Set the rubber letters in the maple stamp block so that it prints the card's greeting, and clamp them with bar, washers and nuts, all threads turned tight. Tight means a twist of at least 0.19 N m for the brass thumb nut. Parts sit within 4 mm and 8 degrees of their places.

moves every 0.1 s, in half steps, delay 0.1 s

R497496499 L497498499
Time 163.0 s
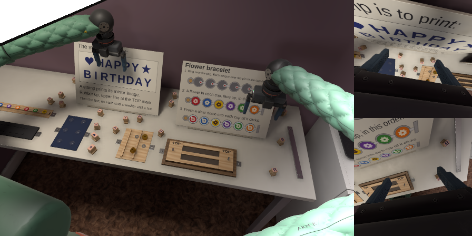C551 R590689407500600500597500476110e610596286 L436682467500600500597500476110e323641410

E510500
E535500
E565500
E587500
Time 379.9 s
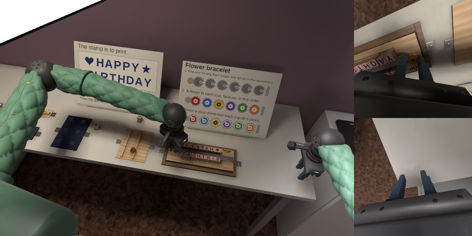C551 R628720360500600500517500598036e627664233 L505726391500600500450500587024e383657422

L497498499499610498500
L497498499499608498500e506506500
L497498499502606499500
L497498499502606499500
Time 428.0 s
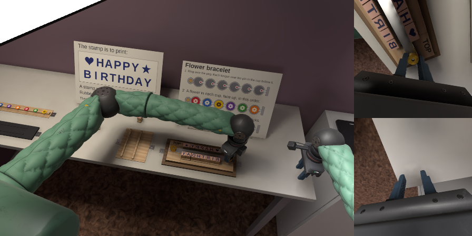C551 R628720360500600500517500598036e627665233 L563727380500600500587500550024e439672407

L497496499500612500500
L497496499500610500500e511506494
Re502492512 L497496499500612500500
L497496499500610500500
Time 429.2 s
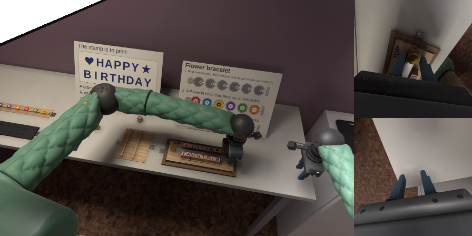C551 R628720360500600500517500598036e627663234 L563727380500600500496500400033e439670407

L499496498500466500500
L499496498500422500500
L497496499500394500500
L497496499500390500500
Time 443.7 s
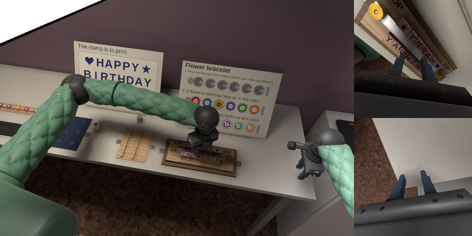C551 R628719360500600500517500598036e627664233 L523721385501600501576499564037e404670419

L390498513498408501500
L410498510498408501500
L436508506498408501500
L463520503500412500500
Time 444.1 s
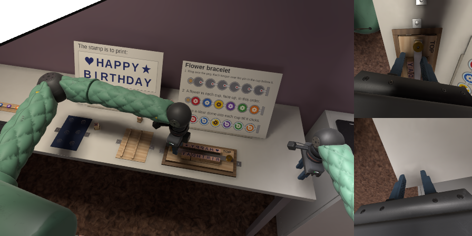C551 R628719360500600500517500598036e627664233 L505722387501600500518500598037e385672422

L484526502500424500500
L494524500500446500500
L497516499500470500463
L496512499499488503500
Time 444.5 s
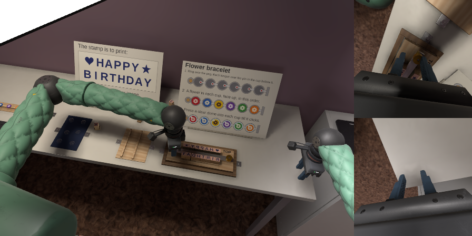C551 R628719360500600500517500598036e627664233 L505725387501600501485499599037e383675422

hold
hold
hold
L497514497
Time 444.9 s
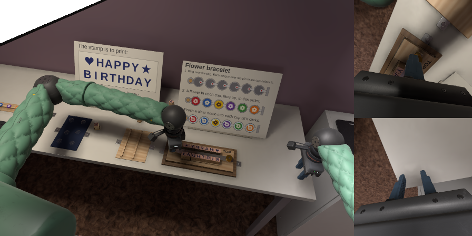C551 R628720360500600500517500598036e627664234 L504725388500600501483499599000e383675422

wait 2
L497500497500500500500
L497488499500498500500
L500484506499500498500
L501484515499502498539
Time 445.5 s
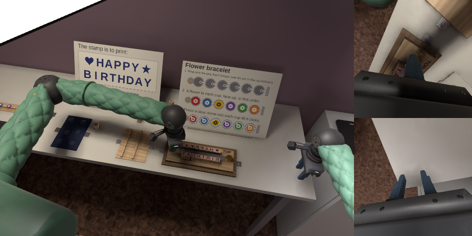C551 R628720360500600500517500598036e627664234 L505724389500600501482499598000e383674422

L500490511
hold
hold
L498498501
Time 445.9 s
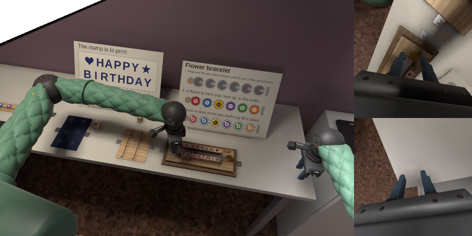C551 R628719360500600500517500598036e627664233 L505723390501600500483500599039e383673422

hold
hold
hold
L497508499
L497518499500502500500
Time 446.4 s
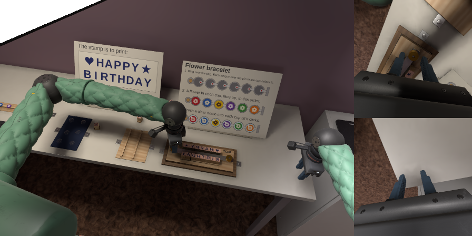C551 R628719360500600500517500598036e627664233 L505723390501600500483500599039e382674422

L498518501
L500512500
L499504498
hold
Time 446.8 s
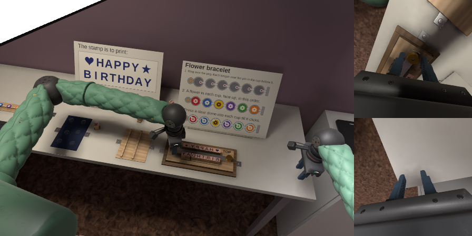C551 R628719360500600500517500598036e627664233 L505727391500600500484500599039e383676422

L497498499500500500461
L497498499
hold
hold
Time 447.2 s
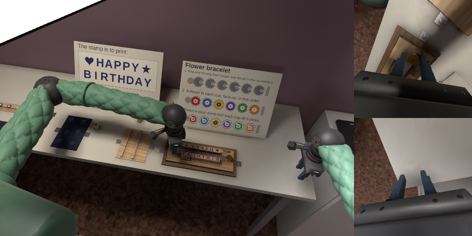C551 R628719360500600500517500598036e627664233 L505727391500600500484500599024e383676422

hold
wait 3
L497498499500546500500
L497498499500590500500
L497498499500610500500
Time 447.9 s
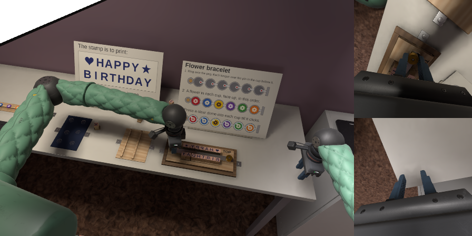C551 R628719360500600500517500598036e627664233 L505727391500600500507500600024e382675422

L497498499500608500500
L497498499500612500500
L497498499500610500500
L497498499500610500500
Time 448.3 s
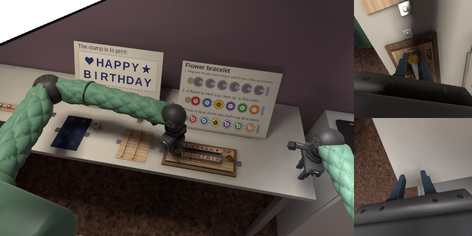C551 R628719360500600500517500598036e627664233 L505727391500600500578500563024e382673422

L497498499500610500500
L497498499500590500500
L497498499500560500500
L497498499500542500500
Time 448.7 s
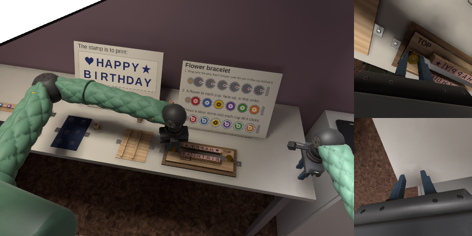C551 R628720360500600500517500598036e627664233 L505727391500600500600500497024e383672422

L497498499500538500500
L497498499500538500500
L497498499500538500500
L497498499500538500500
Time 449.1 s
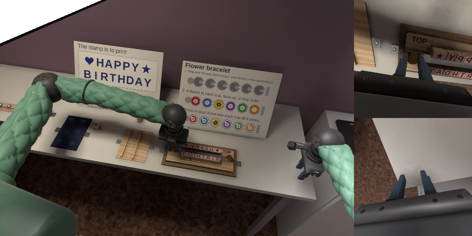C551 R628719360500600500517500598036e627664233 L505727391500600500594500466024e383671422

L497498499500538500500
L497498499500536500500
L497498499500536500500
L497498499500538500500
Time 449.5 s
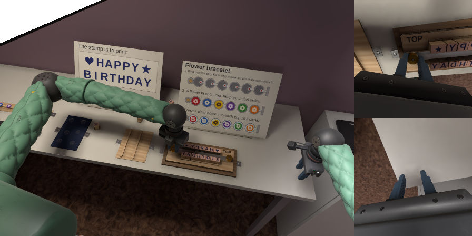C551 R628719360500600500517500598036e627664233 L505727391500600500582500442024e383671422

L497498499500538500500
L497498499500536500500
L497498499500536500500
L497498499500492500500
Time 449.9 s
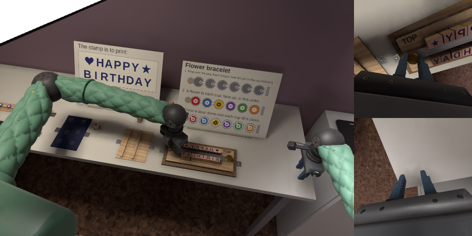C551 R628719360500600500517500598036e627664233 L505727391500600500563500422024e383670422

hold
hold
hold
hold
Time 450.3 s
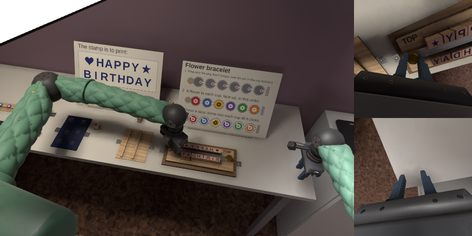C551 R628719360500600500517500598036e627664233 L505727391499600500571500429023e383671422

L497496499500502500517
hold
hold
hold
L499494498
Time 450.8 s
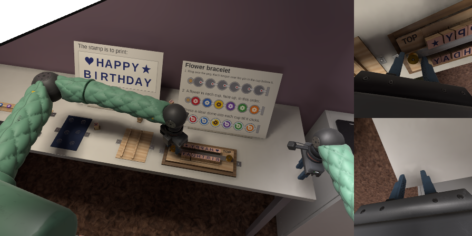C551 R628719360500600500517500598036e627664233 L505727391499600500570500429040e383671422

L499484498
L497466497
L495442491
L492422479
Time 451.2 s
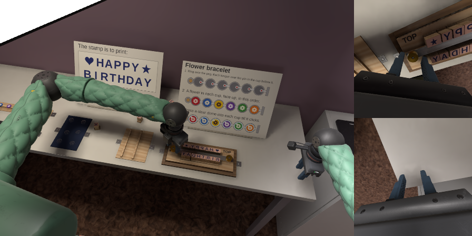C551 R628720360500600500517500598036e627664233 L505723390499600500570500429040e383667422

L489412457
L483416436
L478432421
L478450421
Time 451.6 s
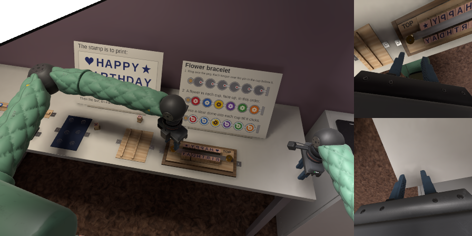C551 R628719360500600500517500598036e627664233 L502705380500600500570500429040e384658422

L484474440
L488490462
L494498483
L496498495
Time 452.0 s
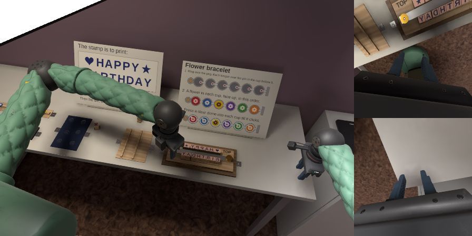C551 R628720360500600500517500598036e627664234 L499701369499600500570500429040e386656422

hold
hold
hold
hold
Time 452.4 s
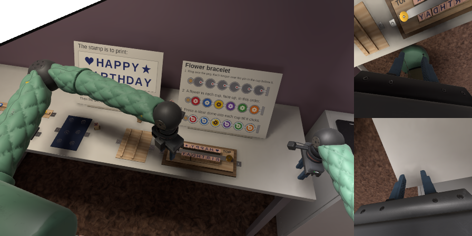C551 R628719360500600500517500598036e627664234 L499701369499600500570500429040e386656422

hold
hold
hold
hold
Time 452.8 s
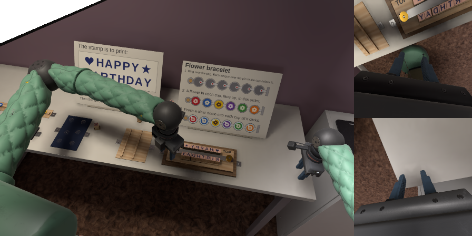C551 R628719360500600500517500598036e627664233 L499701369499600500570500429040e386656422

done
